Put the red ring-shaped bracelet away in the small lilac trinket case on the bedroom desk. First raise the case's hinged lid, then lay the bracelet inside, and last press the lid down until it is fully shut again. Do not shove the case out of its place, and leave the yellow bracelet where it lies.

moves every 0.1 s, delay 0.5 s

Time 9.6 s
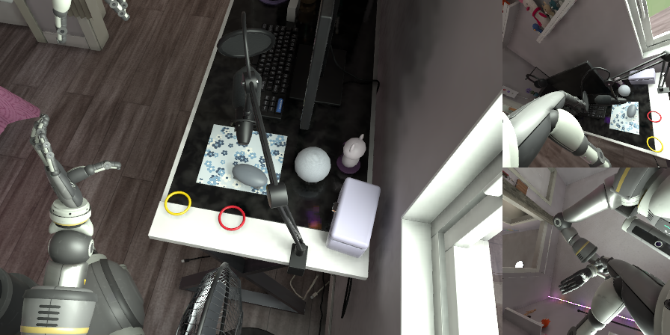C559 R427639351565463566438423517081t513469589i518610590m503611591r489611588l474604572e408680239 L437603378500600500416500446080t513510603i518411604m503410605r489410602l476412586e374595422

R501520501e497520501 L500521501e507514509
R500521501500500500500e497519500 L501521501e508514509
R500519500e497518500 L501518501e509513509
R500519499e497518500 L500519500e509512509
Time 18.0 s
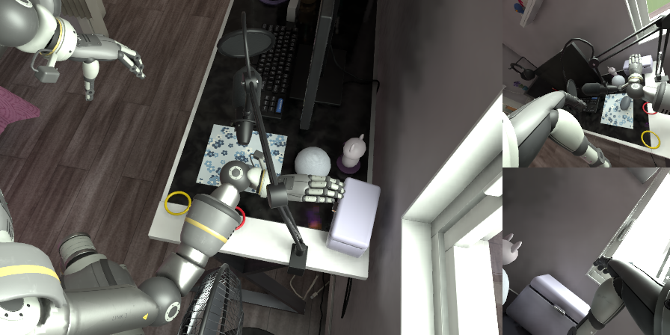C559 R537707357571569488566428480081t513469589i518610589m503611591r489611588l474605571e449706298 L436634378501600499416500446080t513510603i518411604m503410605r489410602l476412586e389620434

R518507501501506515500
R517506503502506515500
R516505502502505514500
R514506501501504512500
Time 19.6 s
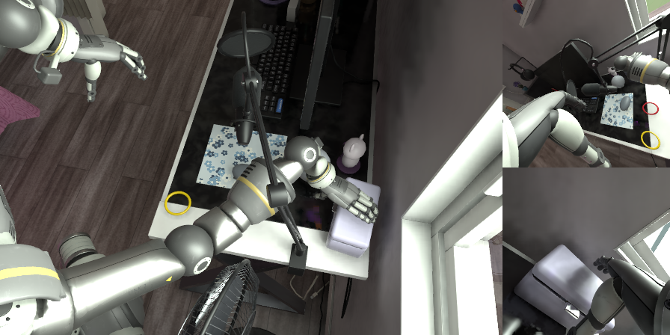C559 R553718354514598485588481457081t513469589i518610589m503611591r489611588l474605571e466682318 L436634378500600500416500446080t513510603i518411604m503410605r489410602l476412586e389620434

R492525500503500509500m501488508e501503499
Rl500498502e501503498
Ri501492506m501490506r501496503l500497503
Ri501491507l500497503
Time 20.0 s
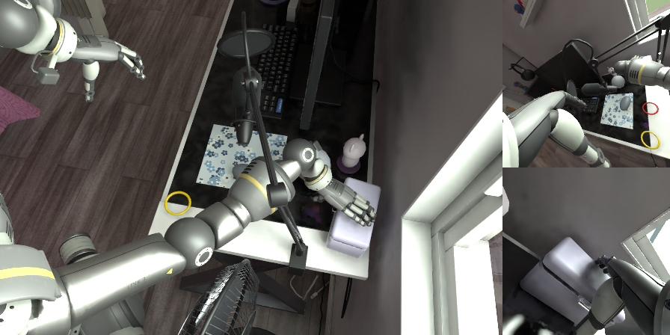C559 R552723355515597482587478455081t513470591i517615586m503616587r489611587l475603573e467678319 L436634378501600500416500446080t513510603i518411604m503410605r489410602l476412586e389620434

Rl500497503
Rt500499499l500498502
Rt500502501i501487512m502486510l500504496
Rt500511506i501483514m501484511r501491507
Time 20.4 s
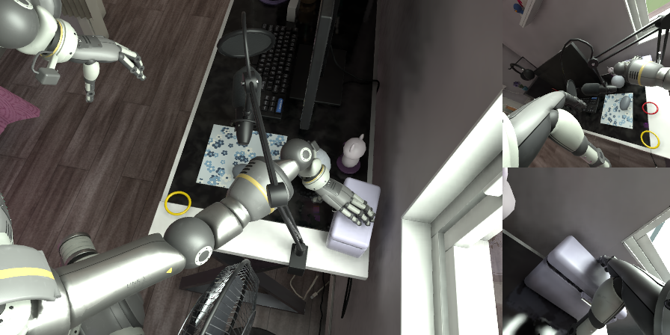C559 R551724356515597481587478455081t513474594i516618583m502621584r488615585l476599577e467678319 L436634378500600500416500446080t513510603i518411604m503410605r489410602l476412586e388620434

Rt500522510i501479516m501481512r501490507
Rt501524510i500477516m501481512
R495520498t501519507m501481512r501491507
Rt501513504i501478515
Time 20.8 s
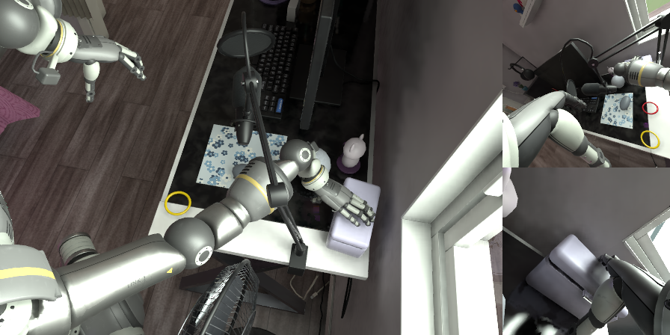C559 R551725356515597481587478455081t513474593i516620580m502622582r488618582l476597579e467679319 L436634378500600500416500446080t513510603i518411604m503410605r489410602l476412586e389620434

Rt500509502
Rt500506501
Rt500504501
Rt500503500m501482511l500499501
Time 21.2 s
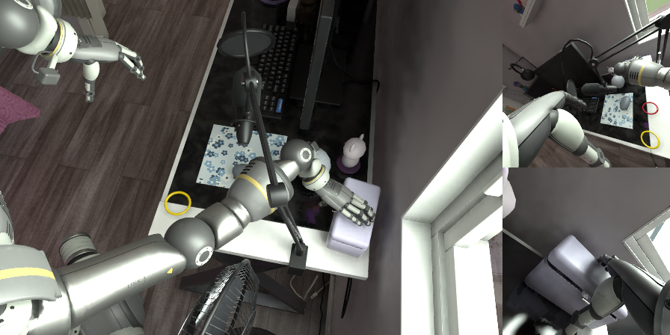C559 R551724356515597481586478455081t513494603i516618582m502620583r489615584l476601575e467678319 L436634378501600500416500446080t513510603i518411604m503410605r489410602l476412586e389620434

Rt500502500i501478515
Rt500510500i501466521m501470518l501497503
Rt500515498l501495505
Ri501466520r501493505l501492507
Rt500511499l500492506
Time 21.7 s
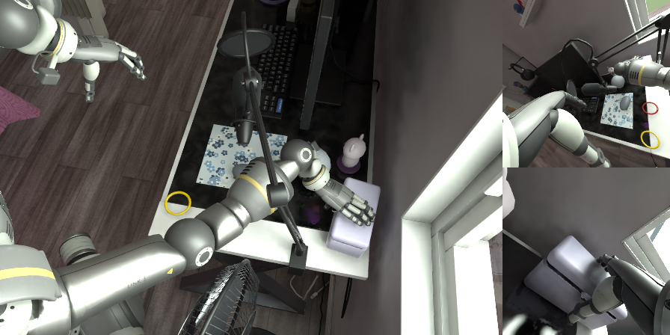C559 R551724356515597481586478455081t514507606i516617583m502620584r489615584l476601575e467679319 L436634378501600500416500446080t513510603i518411604m503410605r489410602l476412586e389620434

Rt500512500m502470514
Ri501466518
Rt501512500m502470514
hold
hold
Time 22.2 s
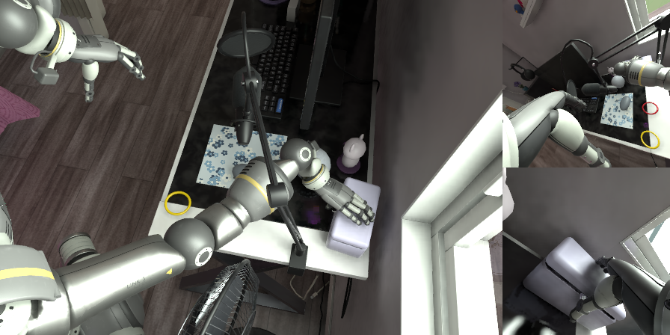C559 R551723356516597481586477455081t512509604i516615586m502619588r489612587l477596580e467679319 L436634378501600500416500446080t513510603i518411604m503410605r489410602l476412586e389620434

Rt500513499i501462518m502467515l500499501
Rt501526490i501442516m502446514l500496503
Rt502526489i501442515l500494504
Rr501497502l500492505
Ri501442514m502446513l500491505
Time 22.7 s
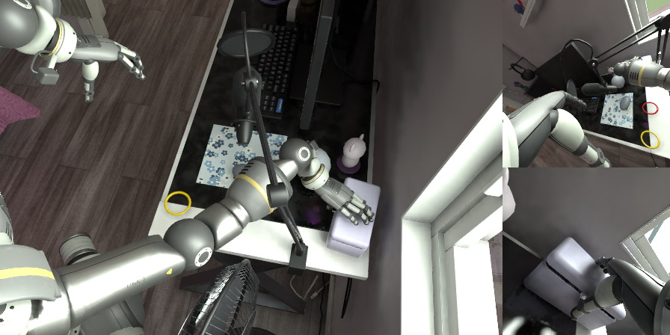C559 R551723356517597481586476455081t513515606i516614588m502618589r489611587l476591583e467679319 L436634378501600500416500446080t513510603i518411604m503410605r489410602l476412586e389620434

R493526498t502522491i501442514l501488506
R492525499t503523491r500497502l501486506
R491524499r500497502l501483505
R491524499
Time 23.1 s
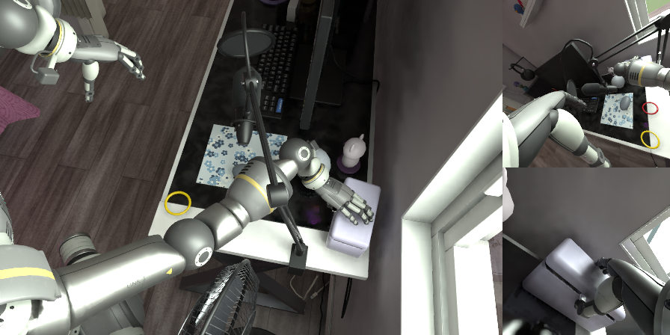C559 R551723356518596481586475455077t513525603i516612589m501616590r489609588l476589585e467679319 L436634378501600500416500446080t513510603i518411604m503410605r489410602l476412586e389620434

R493524498i501443512r500497502l500484504
R493523498
R492523499507502514500
R492523499507502515500m503449510r500497502
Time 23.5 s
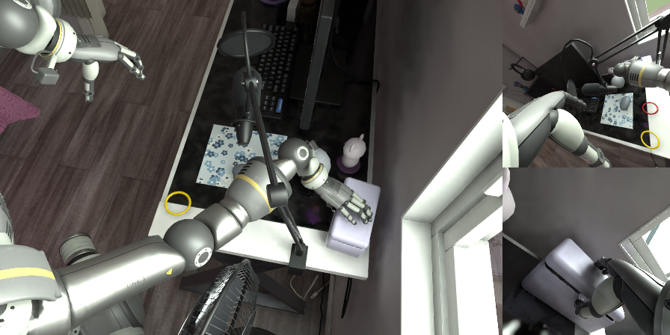C559 R551723356519596480586474456075t514525603i516610590m501614592r490608590l477586587e467679319 L436634378501600500416500446080t513510603i518411604m503410605r489410602l476412586e389620434

hold
hold
hold
hold
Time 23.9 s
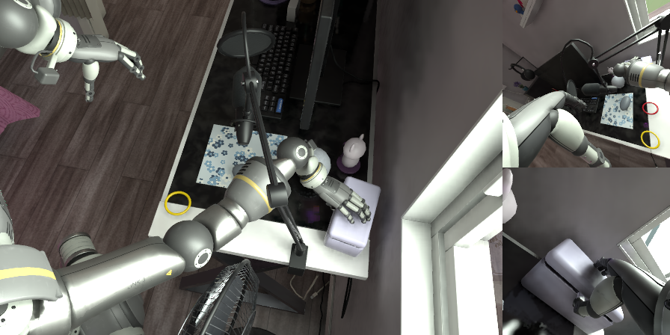C559 R551722356519596479586474456074t516524603i516608591m501612593r490606591l477582588e466680318 L436634378501600500416500446080t513510603i518411604m503410605r489410602l476412586e389620434

R493527498
R493529498
R492531499
R492532499
R492532498507501515500
R492532498
hold
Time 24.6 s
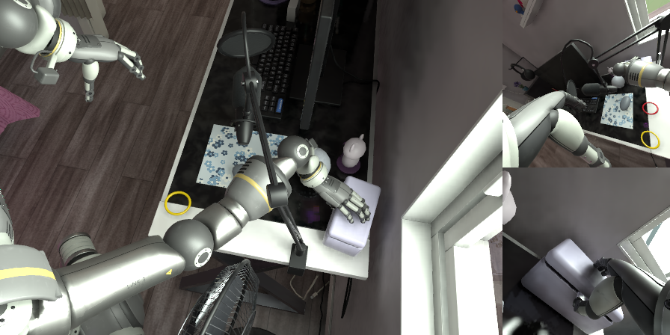C559 R550722356517596480586475456073t516524603i516608592m501612593r490605592l477582588e467680319 L436634378501600500416500446080t513510603i518411604m503410605r489410602l476412586e389620434

hold
R491532498
R491531498508501517500
R491531499
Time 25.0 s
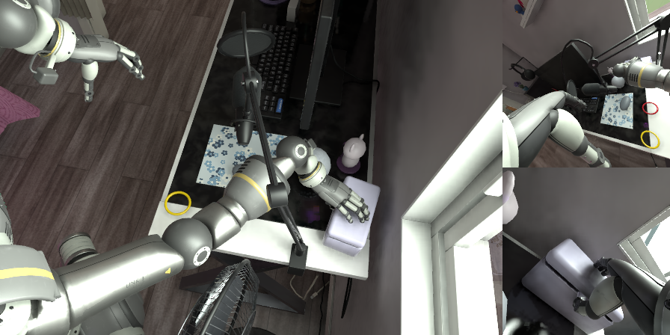C559 R550722356518596479586474456073t515524603i516608592m500612593r489605592l477582588e466680319 L436634377501600500416500446080t513510603i518411604m503410605r489410602l476412586e389620434

R490531499
hold
hold
hold
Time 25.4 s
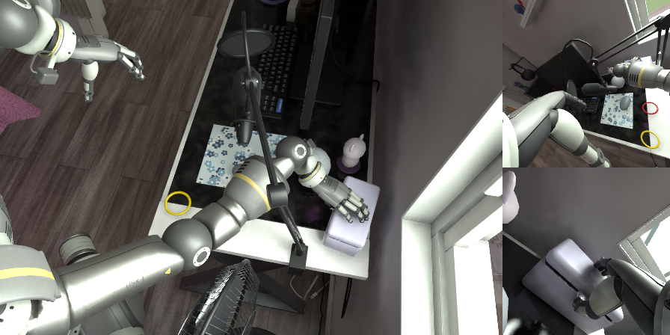C559 R550722357519596479586474456074t515524603i516608591m500612593r489605592l477582588e466680319 L436634378501600500416500446080t513510603i518411604m503410605r489410602l476412586e389620434

R491530498508502517500t501525489
R491530499509502518500
R490530499
R490530499508501518500
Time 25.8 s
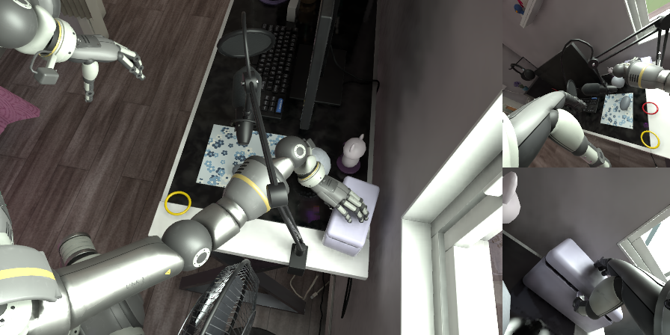C559 R549722357518596479586474456074t515524604i515608591m500613593r489606591l477582588e466680319 L436634378501600500416500446080t513510603i518411604m503410605r489410602l476412586e389620434

R491530498508501518500
hold
hold
hold
R492530498
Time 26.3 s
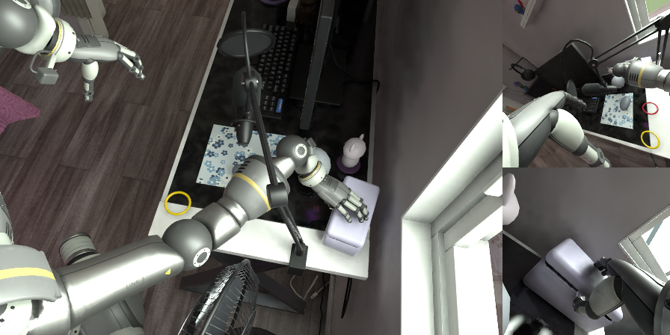C559 R549722357516597480586476455075t516524604i516608591m501613592r489606591l477582588e466680319 L436634377501600500416501446080t513510603i518411604m503410605r489410602l476412586e389620434

R493528498
R493527498
R493526498507501515500
hold
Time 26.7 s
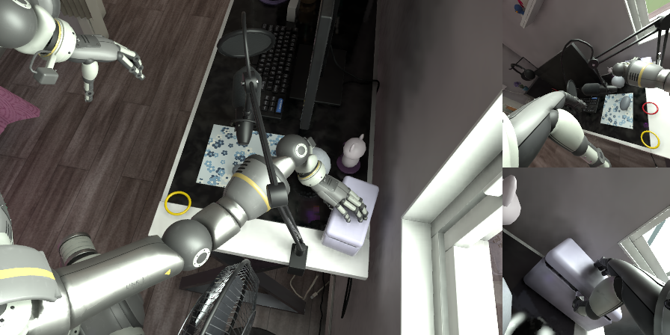C559 R549722357515597481587478455076t516523604i516609591m500613592r489606591l477581588e466680319 L436634378501600500416500446080t513510603i518411604m503410605r489410602l476412586e389620434

R493525498
hold
hold
R494526497506501513500
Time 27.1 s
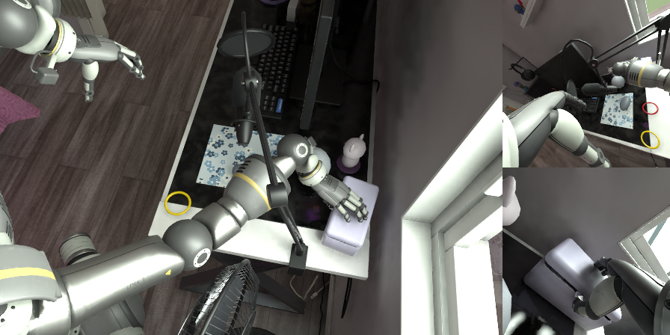C559 R549721357514597481587479455076t516522604i516608591m500613592r489606591l477581588e466680319 L436634378501600500416500446080t513510603i518411604m503410605r489410602l476412586e389620434

hold
hold
R497522499505501511500t501526489i501449511m503455511r500497502l500493502
R500517500504501509500t499509499i501464512m503466512r500500501l499500500
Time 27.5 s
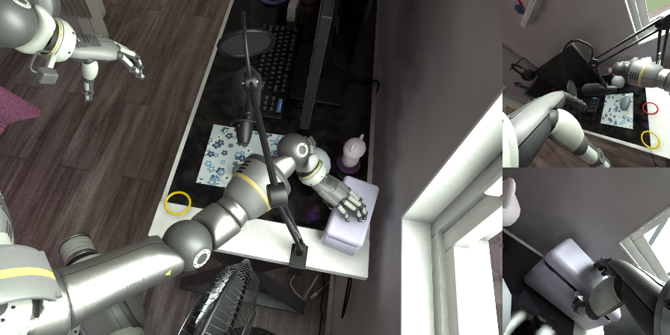C559 R548721357513597482587480455075t516522604i516608592m500612593r489605592l477579589e466680319 L436634378501600500416501446080t513510603i518411604m503410605r489410602l476412586e389620434

R500514500504501508500t498476501i502487506m503485504r500504497l498513494
R499514499503500508500t498451489i502505496m503502496r500508495l496524486
R500513498503499508500t500451481i503510493m503505494r500505496l498525481
R502510498503499506500t498466483i503510493m503507494r500504497
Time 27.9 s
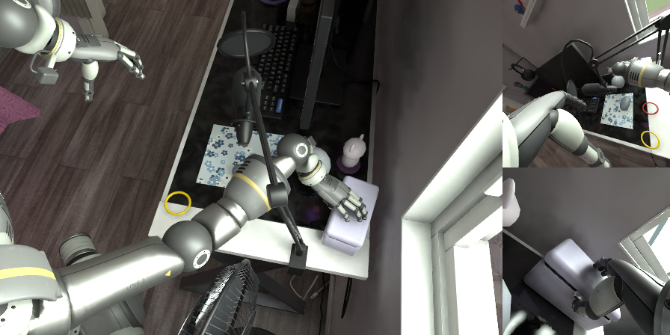C559 R549721357514597482587479455075t516522604i516607592m501611593r490605592l477579589e466681319 L436634378501600500416501446080t513510603i518411604m503410605r489410602l476412586e389620434

R504506497t499486490i503506496m503503497
R503503497t499492494r500501499l500503496
R502498498500500501500t500498497m502499500
R501493499499500499500i500498501
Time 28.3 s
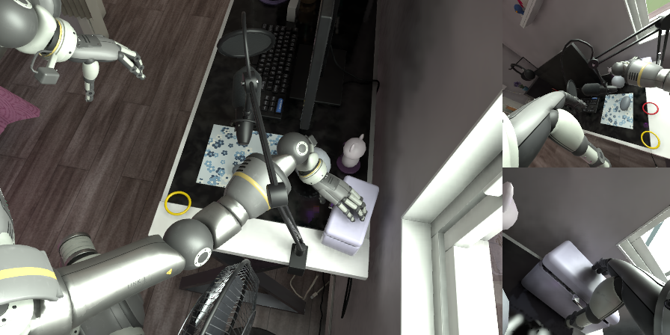C559 R549721357515597481586478455081t514491603i516605593m501608593r489609590l474595581e466680319 L436634378501600500416500446080t513510603i518411604m503410605r489410602l476412586e389620434

R502492498i499497502m500498501
R503493497500500501500i499497502m499499501
R505496497500500502500m499499502
R505500497500500502500
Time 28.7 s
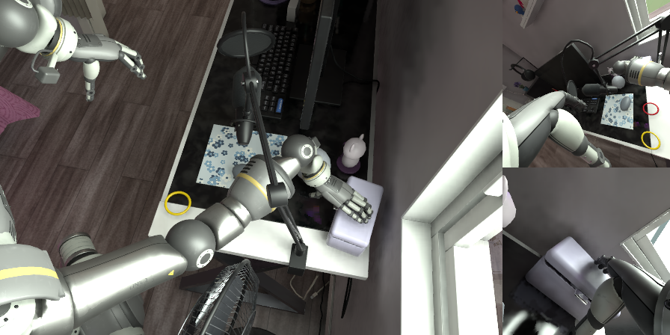C559 R550721357512598483587481455081t513469590i519614587m504613589r489611588l474603572e467680319 L436634378501600500416501446080t513510603i518411604m503410605r489410602l476412586e389619434

R504502497500500502500
R503501498
R501501499500500501500
hold
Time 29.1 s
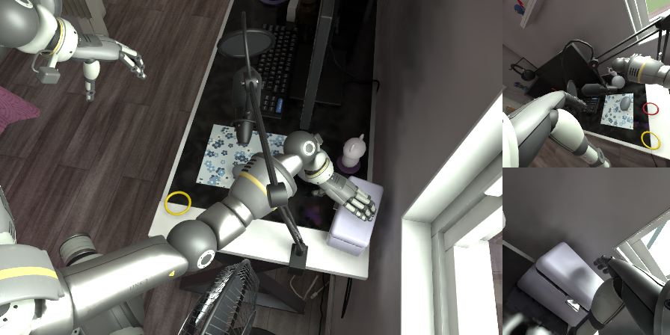C559 R552716356513598482587480455081t513469589i518611589m504611590r489611588l474604572e468679318 L436634378501600500416500446080t513510603i518411604m503410605r489410602l476412586e389619434

hold
hold
hold
R500504500
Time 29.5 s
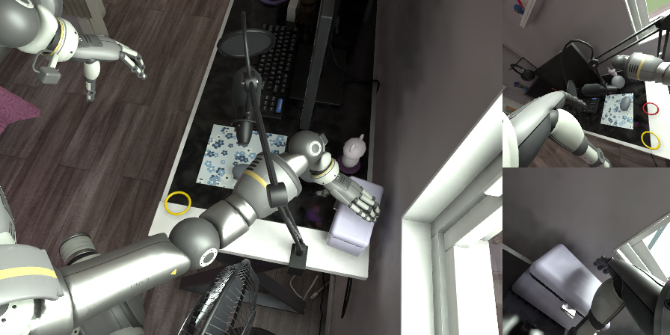C559 R553716355511598483587482455081t513469589i518610589m504611591r489611588l474604572e469677318 L436634378501600500416500446080t513510603i518411604m503410605r489410602l476412586e389620434

R499505500
hold
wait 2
R502506503500499499500
R504511506499499498500
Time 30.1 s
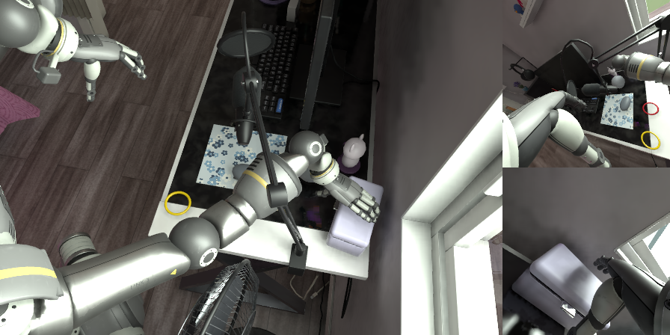C559 R553716355510598483588483455081t513469589i518610589m504611591r489611588l474604572e469677318 L436634378501600500416500446080t513510603i518411604m503410605r489410602l476412586e389620434

R503513505499499499500
R500513502
R497516501501500501500
R495520502501500502500t500501501i500498502m500497502r500499501l501498503e502498501
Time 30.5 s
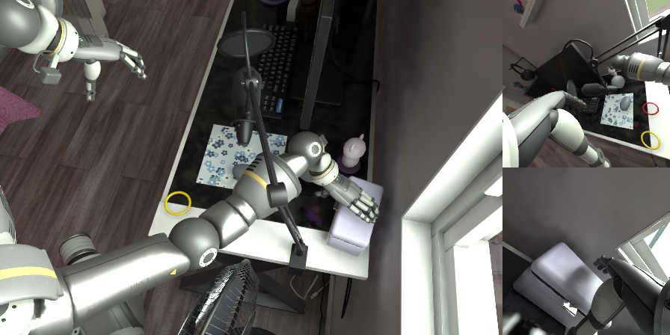C559 R553717355511598483588483455081t513469589i518610589m504611591r489611588l474604572e469677318 L436634378501600500416500446080t513510603i518411604m503410605r489410602l476412586e389620434

R493523502501500505500t500505504i500492507m500491507r500495504l502495506e502497501
R493524501502501507500t500508506i501487511m501485511r501490508l502492508e501498502
R493526501504501509500t500511508i501482514m502481514r501486511l501491508e501497503
R492528500505500512500l500490508e502496502
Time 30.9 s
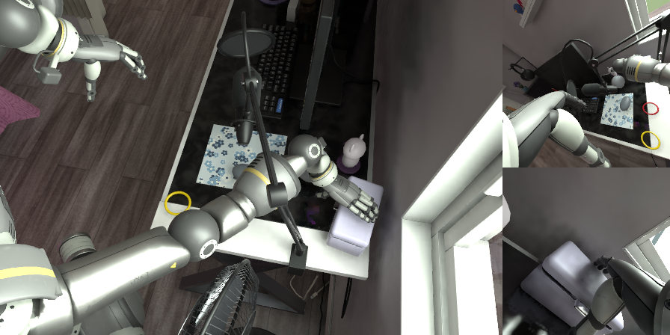C559 R554721357513598482588480456081t513469589i518611588m503613590r489611588l474604572e469674321 L436634378501600500416500446080t513510603i518411604m503410605r489410602l476412586e389620434

Ri502481515m502479514l500490507e502499501
R493529499i502480515m502489506r502482512l500491506e502503500
Rt500501501i502478516m502490505r502482512l501491506e502504499
Rt500501501i503475518r502481512l501490506
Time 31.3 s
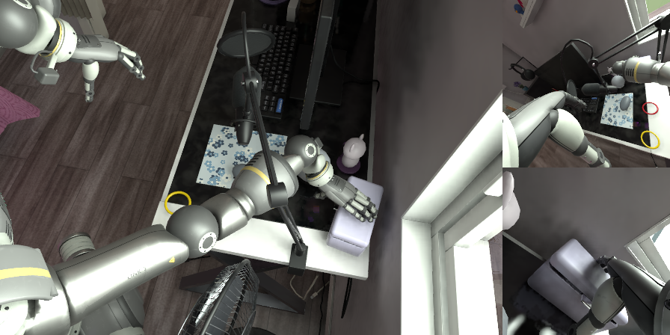C559 R553723358514597482587479455081t513474594i516617584m501620586r488614586l476598578e470671322 L436634378501600500416500446080t513510603i518411604m503410605r489410602l476412586e388620434

Rt500493496i503473519m503491505l501488507
Rt500489491i503471519r502480512
Rt500490492i503469519r502480512l501489506
Ri503466519r502479512
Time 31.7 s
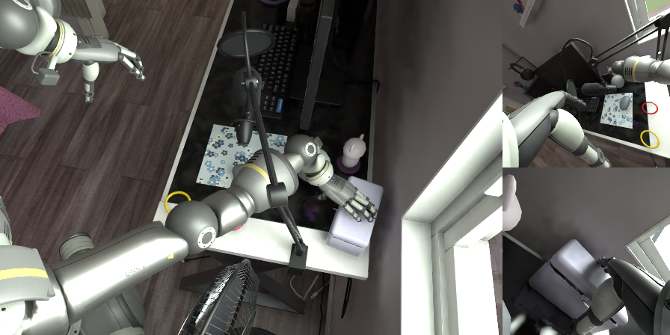C559 R553723358514597482587479456081t513481598i515617585m500620586r487615587l476592583e470669323 L436635378500600499416500446080t513510603i518411604m503410605r489410602l476412586e388620434

Ri503465518r503479512
Ri503467518l501490505
Rr503479512l501490505
Ri503470517l501490505
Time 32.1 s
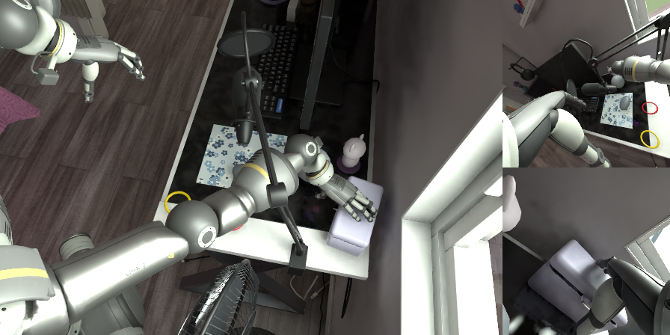C559 R553723358514597482587479456081t513474594i515616587m501617587r487613589l476589585e470669323 L436634377501600500416500446080t513510603i518411604m503410605r489410602l476412586e388620434

Ri503473516r502478512
Rt500507505i503478514m501493504r502486507l501508494
Rt500518511i502472516m501490506
Rt501530513i502465517m501486507
Rt501531511i502462519m502484509
Rt501526507r503484510
Rt501517503m502484508
Rt500511501i503463518l499501499
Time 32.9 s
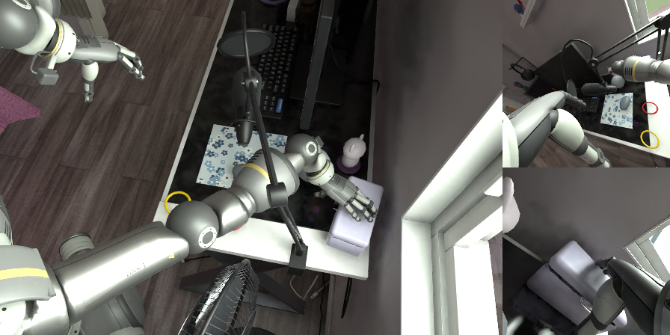C559 R553722358514597482587479456081t513471591i515614588m502615588r487612590l476588586e470669323 L436634377501600500416500446080t513510603i518411604m503410605r489410602l476412586e389620434

Rt500507500i503462518m502484508
Rt500506500m502484509r503484510l499500500
Rt500505500i503461518m502483509
Rr503483510l499501500
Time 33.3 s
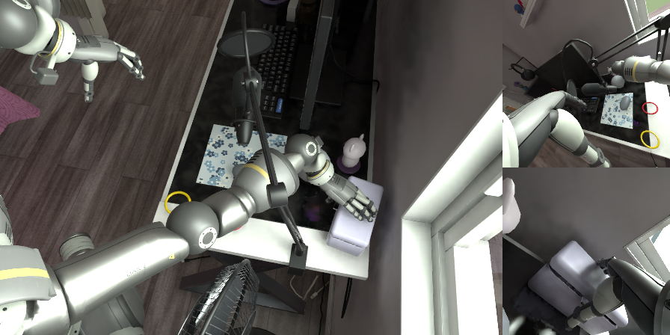C559 R553723358515597482587479456081t514504605i514615588m501616587r486612589l477593582e470669323 L436634377501600500416500446080t513510603i518411604m503410605r489410602l476412586e389620434

Rt500504500i503460519
Rm502482510
hold
Rt500504500r503482510l500499500
R490532498i503459519m502481510l500499501
R490532497503499514500r503482510
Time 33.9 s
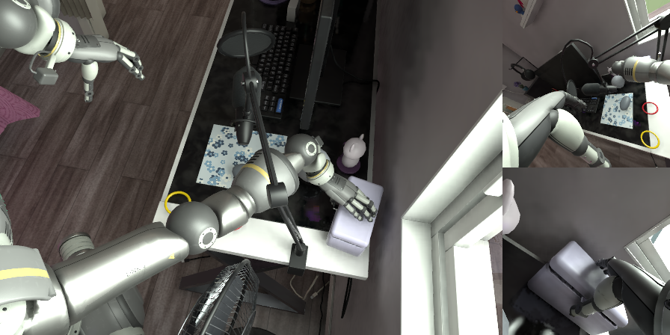C559 R554722358515597482587479455081t514515606i514614588m501615588r486612590l476592583e470669323 L436634377501600500416500446080t513510603i518411604m503410605r489410602l476412586e389620434

R489532495502497514500
R489532494502496514500
R490532493502496514500t499505499e496518492
R490532494502497514500l500499500e496513496
R490532495503499514500e498507498
R491532495504500515500e499502500
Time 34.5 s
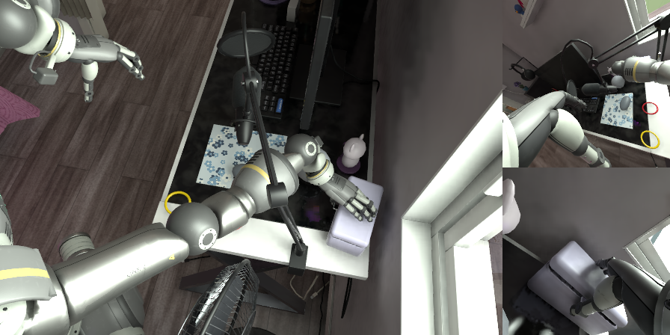C559 R553722358515597482587479456081t514516606i514614589m501615588r486611590l476592583e470669323 L435634377501600500416501446080t513510603i518411604m503410605r489410602l476412586e389620434

Rt499503500e500500501
Ri502459518m502482509
Rt499504500m502481509r502483509l500500501
R491533496t499505500
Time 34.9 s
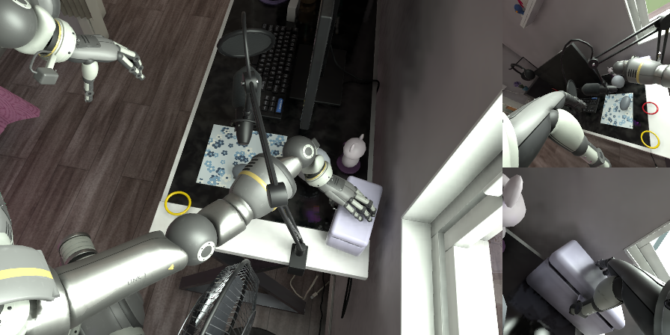C559 R553722357515597480590478462081t516516606i514613589m501614589r487610591l476591583e469676320 L436634378501600500416500446080t513510603i518411604m503410605r489410602l476412586e389620434

hold
hold
R491533496504501515500i502459518
R491532496504501516500
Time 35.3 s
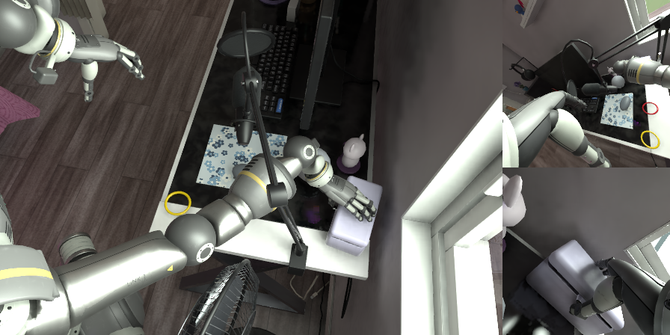C559 R553722357514597480590479462081t515516606i514613589m502614589r487609592l476591583e468676320 L436634377501600500416501446080t513510603i518411604m503410605r489410602l476412586e389620434

R490533496
R490533496504501515500
hold
hold
R490534496505501515500
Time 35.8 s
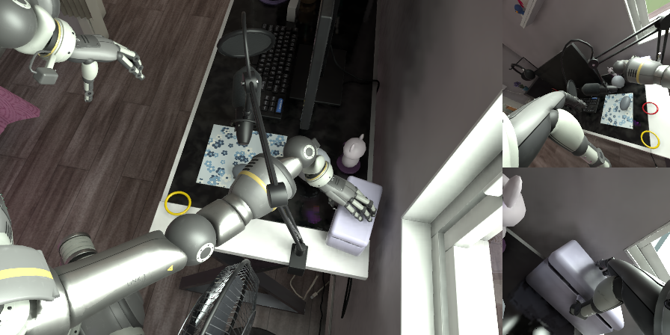C559 R553722357513597480590480462081t515516606i514613590m502613589r487609592l476591584e468676320 L435634377501600500416501446080t513510603i518411604m503410605r489410602l476412586e389620434

R490534496505501516500
R490534496
hold
hold
R490535496505501516500
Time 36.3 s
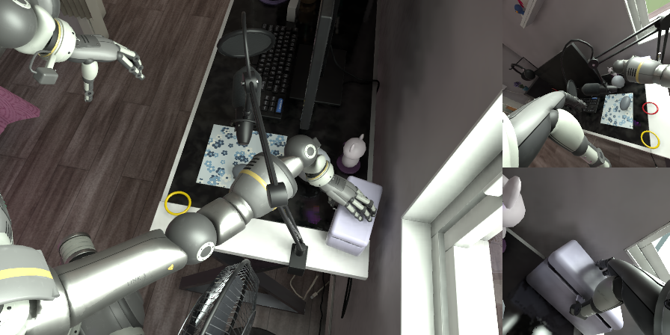C559 R553722357512597480590481462081t515516606i514613590m502613589r487609592l476591584e469675320 L436634377501600500416501446080t513510603i518411604m503410605r489410602l476412586e389620434

R490535496505501517500
R490535496
hold
R489535496504501516500
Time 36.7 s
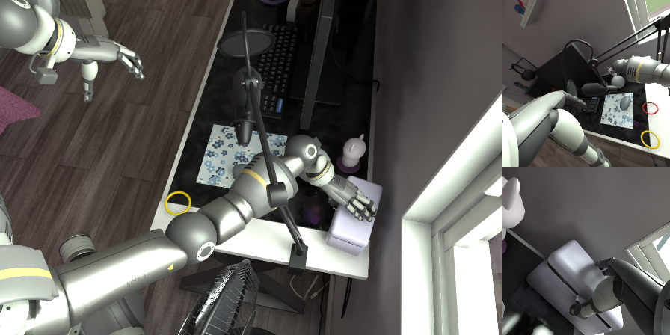C559 R553721357512598481591482462081t515516606i514613590m502614589r487609592l476591584e469675320 L435634377501600500416501446080t513510603i518411604m503410605r489410602l476412586e389620434

Rr503483509
hold
hold
R490536496504500514500
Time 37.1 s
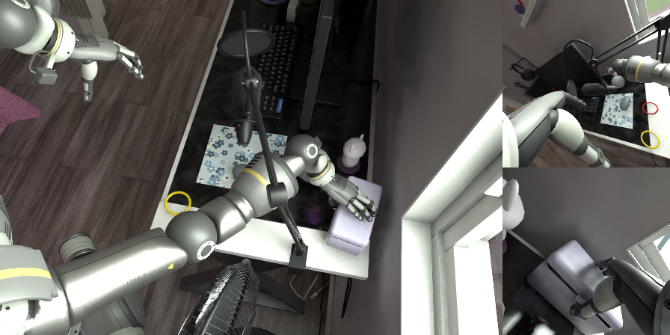C559 R552721358510598482591483461081t514516606i514613589m501614589r487609592l476591584e469674321 L435634377501600500416501446080t513510603i518411604m503410605r489410602l476412586e389620434

R491535495503500512500
R491535495502500510500
R491534496502500510500
R491533496
hold
R491533496503501513500i502459518l500499500
hold
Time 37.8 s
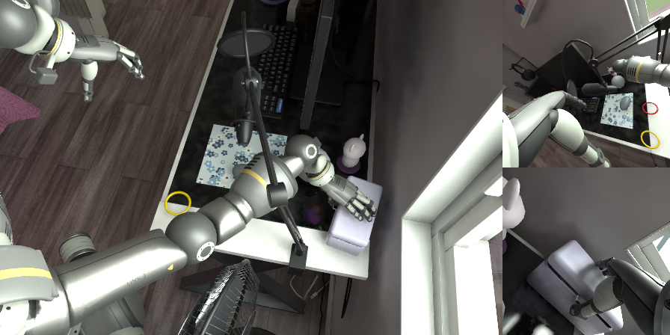C559 R553722357512597481591482462081t515516606i514613590m501613589r487609592l476591584e469675320 L435634377501600500416501446080t513510603i518411604m503410605r489410602l476412586e389620434

Rm501482509
Rm501481509
hold
Rt500507499l500500501
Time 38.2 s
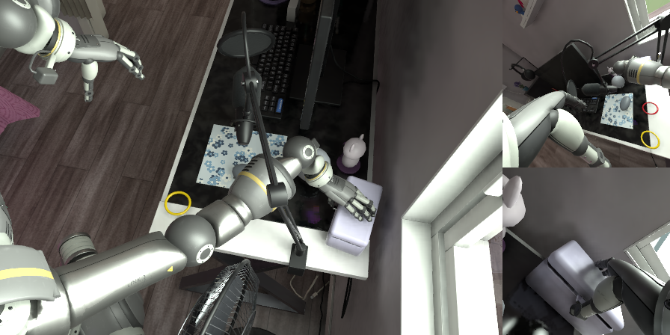C559 R553722357515597480590479463081t515516606i514612590m502613590r487608593l476591584e468677320 L436634377501600500416501446080t513510603i518411604m503410605r489410602l476412586e389620434

hold
hold
Rt500505500r502483508
Rt500504500
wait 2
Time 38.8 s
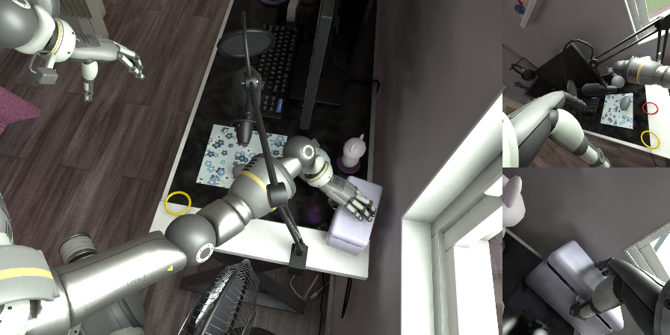C559 R553722357515597480590478463081t515516606i514611591m502612590r487608593l476590584e468676320 L436634377501600500416501446080t513510603i518411604m503410605r489410602l476412586e389620434

hold
R491533496503501512500t500506499i502459517
R492532496
R492532496503501512500t500507499r502484508
Ri502459517
hold
R491532496m502481508
Rr502484508l500499501
